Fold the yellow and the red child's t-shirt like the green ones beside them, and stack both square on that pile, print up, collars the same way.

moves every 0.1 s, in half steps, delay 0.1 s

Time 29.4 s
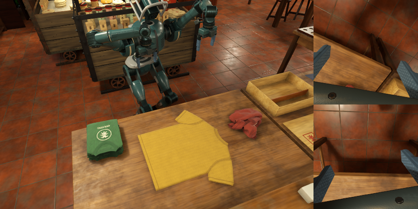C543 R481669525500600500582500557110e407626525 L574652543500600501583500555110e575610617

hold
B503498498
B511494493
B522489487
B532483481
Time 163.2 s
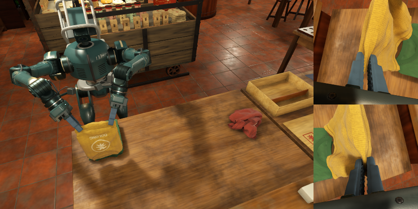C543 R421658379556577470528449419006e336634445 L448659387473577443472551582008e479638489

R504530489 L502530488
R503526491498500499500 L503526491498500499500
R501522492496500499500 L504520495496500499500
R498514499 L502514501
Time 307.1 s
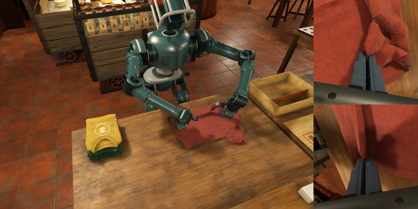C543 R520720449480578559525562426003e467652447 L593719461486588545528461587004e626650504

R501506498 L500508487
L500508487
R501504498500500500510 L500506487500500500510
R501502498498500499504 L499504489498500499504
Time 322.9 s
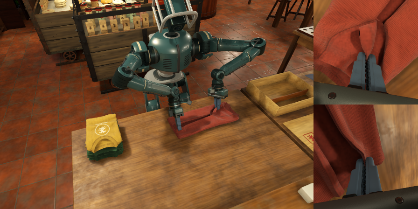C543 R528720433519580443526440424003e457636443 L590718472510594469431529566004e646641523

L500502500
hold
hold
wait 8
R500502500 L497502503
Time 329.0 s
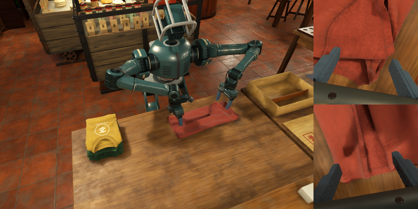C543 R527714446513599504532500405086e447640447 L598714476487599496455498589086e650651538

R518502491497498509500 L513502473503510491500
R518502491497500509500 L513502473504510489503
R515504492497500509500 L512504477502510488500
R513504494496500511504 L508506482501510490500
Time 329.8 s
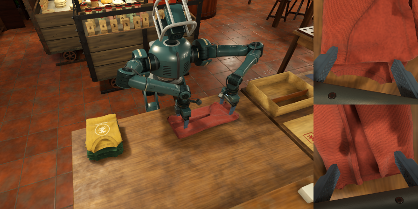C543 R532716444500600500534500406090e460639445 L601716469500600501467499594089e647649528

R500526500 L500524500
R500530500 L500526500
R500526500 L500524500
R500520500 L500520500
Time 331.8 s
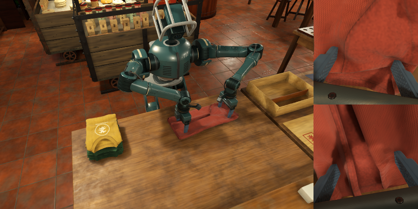C543 R532724441500600500540500408090e461643444 L600723471500600501460499592091e647651526

R502504475500486500500 L486504510498486499497
R502504475500486500500 L486504510498486499500
R504502476500486500500 L486506510500486500500
R504502476500486500500 L486506510500486500500
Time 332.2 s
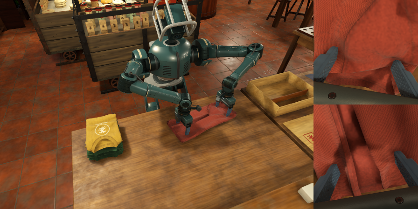C543 R533724436500600500549500413090e461645443 L597723473500600501451499587088e647651526

R506504477500484500500 L484504509500484500500
R506504477500484500500 L484504509500484500500
R506502477500486500500 L484506509500486500503
R505502479500486500500 L482506509498486499500
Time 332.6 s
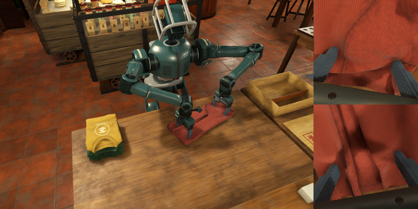C543 R534724432500600500557500418090e463646443 L594723474499600501443499582090e646650526

R507504479500486500500 L482504509498486499500
R508504477500486500500 L482504509500484500500
R508502477500486500500 L482506509501484498497
R508502477500484500500 L482506509501486498500
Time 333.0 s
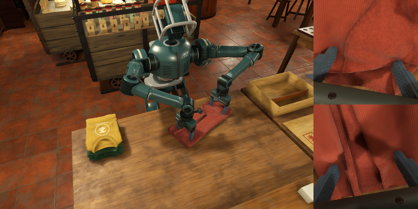C543 R535724427500600500566500425090e464648442 L590723477500600501433499574088e646650524

R509504480500484500500 L481504506498486499500
R509504480500486500500 L481504506498484499503
R507502479500486500500 L481506506500484500500
R507502479500486500500 L481506506500486500500
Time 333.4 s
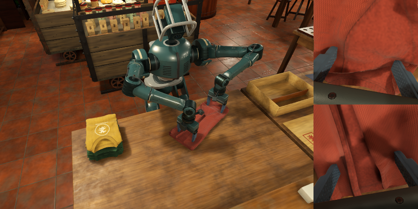C543 R537724423500600500574500433090e467649442 L586723478499600501425499567090e645650522

R508502482500484500500 L479504506498486499500
R508504482500484500500 L480504504499486497500
R508504482500486500500e515500501 L480506504501484498500
R511502480500486500500 L480506504500484500500
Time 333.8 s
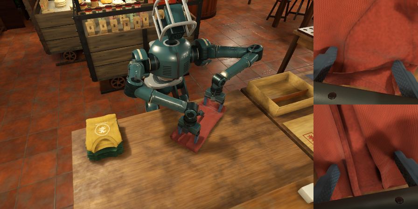C543 R539724419500600500581500441090e469650442 L582723479499600500419499558090e643649519

R513502481500486500500 L479504506500486500500
R512504483500486500500 L480504504501486498500e487490481
R510502484500484500500 L478506503499486497500
R511502485500484500500 L478506503499484497500
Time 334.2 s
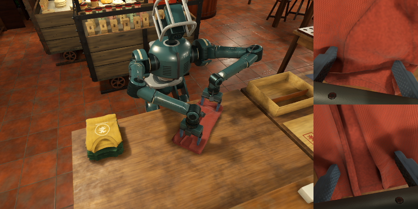C543 R541724416500600500586500450090e473651442 L578723480499600500414499551090e641648516

R512504483500486500500 L478506503500484500500
R514504484500486500500 L478506501500486500500
R513502485500484500500 L478506501501486498500
R511502485500486500500 L477504501501486498500
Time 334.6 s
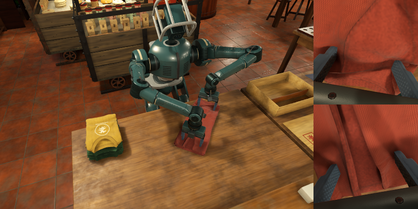C543 R544724412500600500592500461090e477653442 L573723480499600500408499540090e639647512

R511504485500486500500 L477504499501484498500
R513502485500486500500 L477506499498484499500
R513502487500484500500 L477506499498484499500
R515504488500484500500 L477504499501486498500
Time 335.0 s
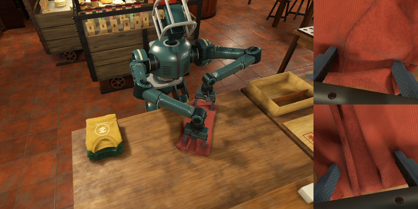C543 R547724410500600500596501471090e480654442 L568723480499600500404499529090e636647509

R515504488500486500500 L475504498501486498500
R514502490500486500500 L475506498501486498500
R513502492500486500500 L477506499500484500500
R513504492500486500500 L475506500500484500500
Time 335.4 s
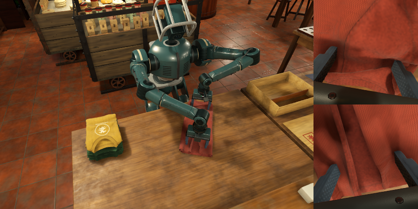C543 R549724407499600500598501481090e484656443 L563723480499600500402499519090e632646504

R513504494500486500500 L475506500501486498500
R512502496500484500500 L475504500501486498500
R512502496500484500500 L475504500501486498500
R512504496500486500500 L475506500501484498500
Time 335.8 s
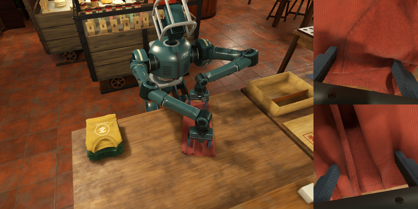C543 R552724407499600500600501491090e488657444 L558723480499600500401499510090e628646500

R512504496500486500500 L473506499500484500500e473492478
R513502498500486500500 L473506499500486500500e473494478
R513502498500486500500 L475506498501486498500
R513504498501484498500 L475504498501486498500
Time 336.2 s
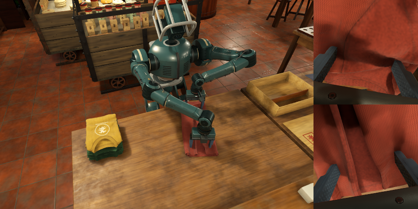C543 R555724406499600500600501502090e491658444 L552723480499600500400499498090e623645496

R513504498501484498500 L475504498501484498500
R513504500500486500500 L474506496501484498500
R513504500500486500500 L475506494500486500500
R513502500500486500500 L475506494500486500500
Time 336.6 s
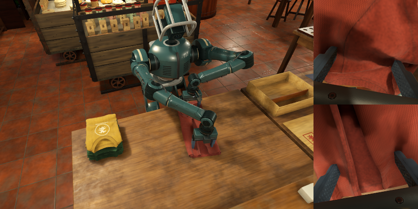C543 R557724406500600500599500512090e494659445 L548723479499600499401499488090e618645493

R512502502500486500500 L474506496501484498500
R512504502500484500500 L474504496501484498500
R513504500500484500500 L475504494501486498500
R512504502500486500500 L477506492501486498500
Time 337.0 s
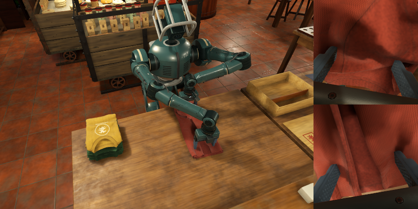C543 R560724406500600500597500524090e497660447 L542723478499600499403499476090e613645489

R510504501500488500500 L479506493501488498500
R508502501500490500500 L483504494500490500500
R508504503500492500500 L487506496502492501500
R506504502 L492506497
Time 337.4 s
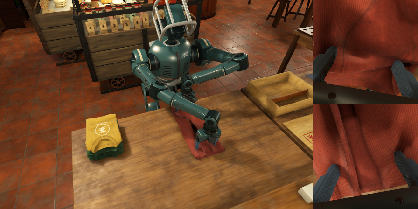C543 R561724406499600500595501530090e499660447 L539723477499600499405499470090e610645487

R502502501501498498500 L496504499501498498500
hold
hold
hold
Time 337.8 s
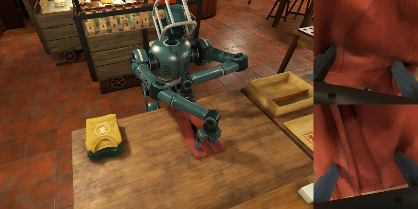C543 R561724407500600500595500531090e499660447 L538723476499600499405499469090e609645487

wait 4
R502494501 L500496500
R500484500 L500486500
R500472500 L502476501
R498462499 L502466501
R498462499 L504464501
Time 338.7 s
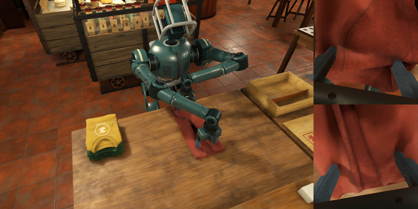C543 R561718407500600500595500531090e498657447 L538718477500600500405499469091e610642488

R498466499500500500497 L506466500500502500497
R498474499503508499500 L508472501500506500500
R496484499503516497495 L509478499499512502495
R492490497506524496496 L516484495497522503495
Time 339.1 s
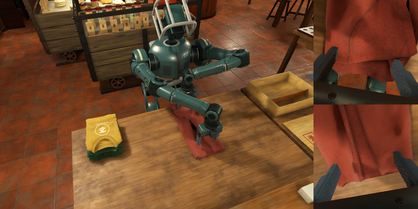C543 R561712406501600501597498525085e497654447 L540712476499600499404499473085e612640491

R489492494508532494495 L526486492494528504495
R484492492508536494495 L535486489494530504496
R482494492508536494495 L541486484496530505495
R480494491508536494495 L548488482496530505495e547506537
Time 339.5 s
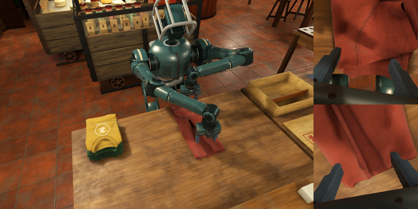C543 R558711405506600506600494503075e493654446 L546709475496600496400495492075e621641496

R478496490509534492495 L551490479496530505495
R474496489507534492495 L554490476494530504495
R475496487508536494495 L558490471494530504495
R477496488508536494496 L557492469494530504495
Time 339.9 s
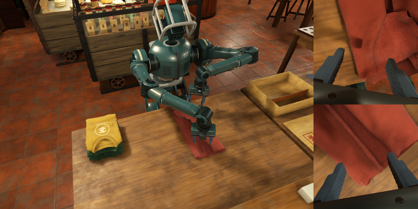C543 R553710403513599509597489476065e485654443 L557707470490599494402491515065e632644505

R477498488509536492495 L558492467496530505495
R479498489509534492495e466494495 L554492465497530503495
R480498489508534494495 L553494463494532504495
R484496490508536494495 L547496461494532504496
